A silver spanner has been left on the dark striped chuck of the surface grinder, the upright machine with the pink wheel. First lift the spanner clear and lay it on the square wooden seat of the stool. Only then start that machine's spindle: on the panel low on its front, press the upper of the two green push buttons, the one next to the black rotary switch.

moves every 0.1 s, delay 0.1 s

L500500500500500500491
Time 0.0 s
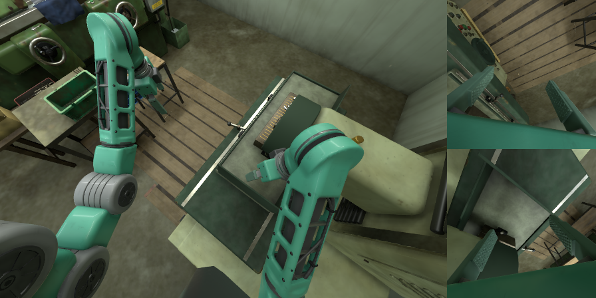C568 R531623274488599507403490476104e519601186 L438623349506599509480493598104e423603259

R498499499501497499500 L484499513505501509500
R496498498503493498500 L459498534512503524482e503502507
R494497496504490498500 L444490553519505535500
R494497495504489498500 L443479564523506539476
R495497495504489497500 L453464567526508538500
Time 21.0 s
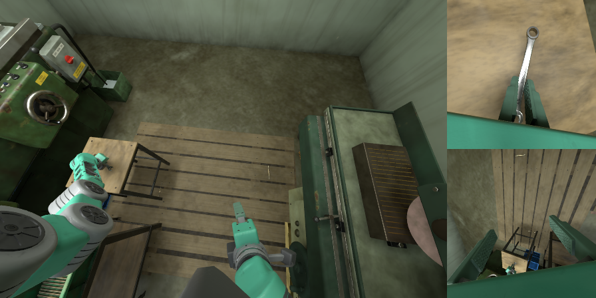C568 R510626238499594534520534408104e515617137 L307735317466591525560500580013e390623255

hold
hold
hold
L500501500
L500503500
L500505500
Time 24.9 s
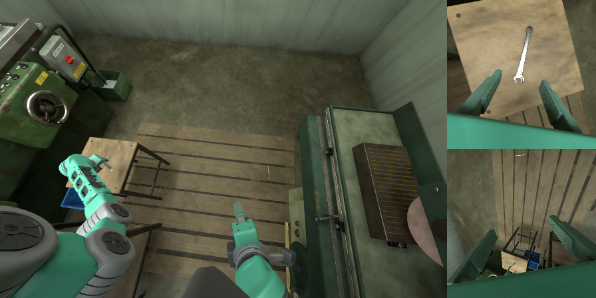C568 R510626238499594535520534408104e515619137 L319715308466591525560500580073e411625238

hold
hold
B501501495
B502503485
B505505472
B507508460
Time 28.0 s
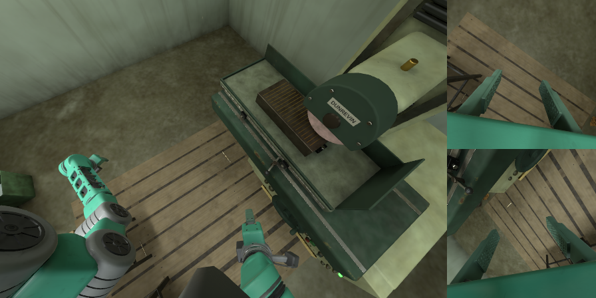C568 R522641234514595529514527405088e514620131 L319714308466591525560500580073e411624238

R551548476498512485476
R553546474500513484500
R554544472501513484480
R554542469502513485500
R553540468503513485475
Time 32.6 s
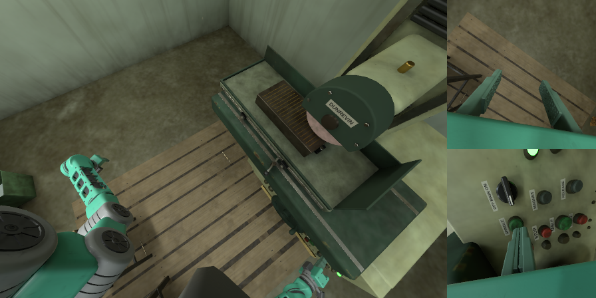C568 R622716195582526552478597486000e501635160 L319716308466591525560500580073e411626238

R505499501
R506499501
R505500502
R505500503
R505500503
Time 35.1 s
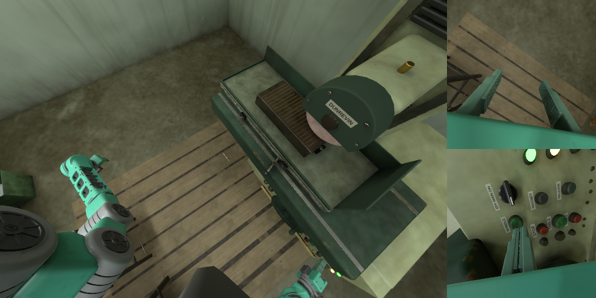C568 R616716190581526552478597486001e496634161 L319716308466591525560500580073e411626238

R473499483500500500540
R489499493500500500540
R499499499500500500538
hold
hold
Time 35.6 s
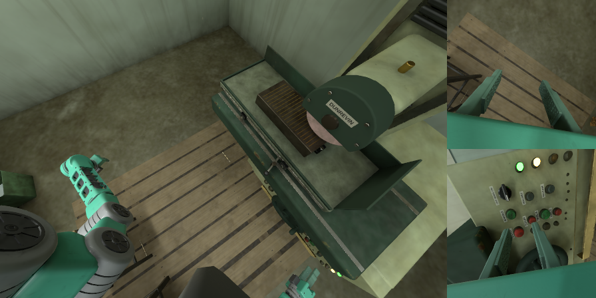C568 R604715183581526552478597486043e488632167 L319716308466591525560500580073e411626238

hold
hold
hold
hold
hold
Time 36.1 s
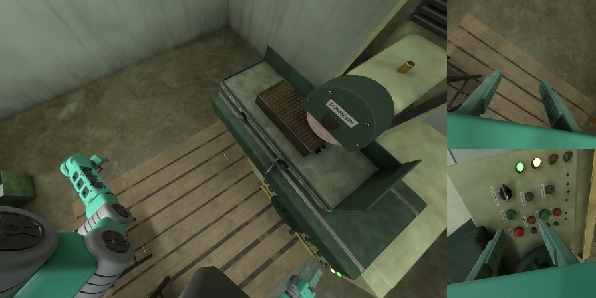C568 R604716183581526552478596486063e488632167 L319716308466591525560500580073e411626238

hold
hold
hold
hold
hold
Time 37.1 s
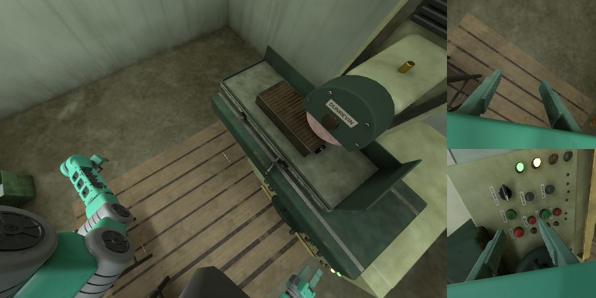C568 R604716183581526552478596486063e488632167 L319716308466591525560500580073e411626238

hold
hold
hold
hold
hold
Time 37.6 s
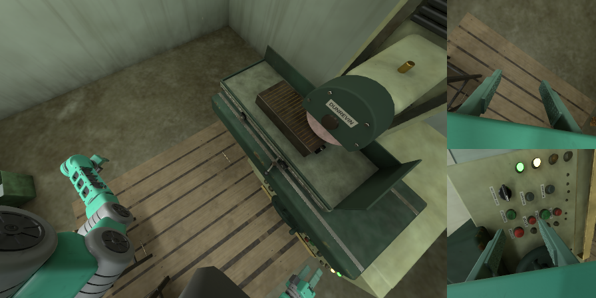C568 R604716183581526552478596486063e488632167 L319716308466591525560500580073e411626238

hold
hold
hold
hold
hold
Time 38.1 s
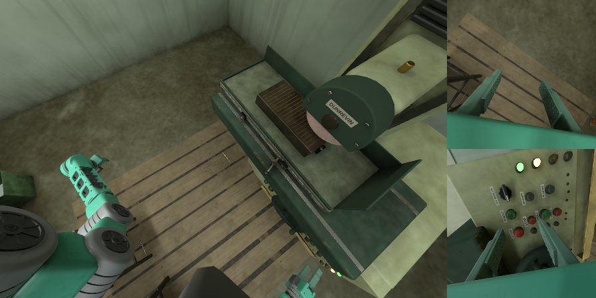C568 R604716183581526552478596486063e488632167 L319716308466591525560500580073e411626238

done
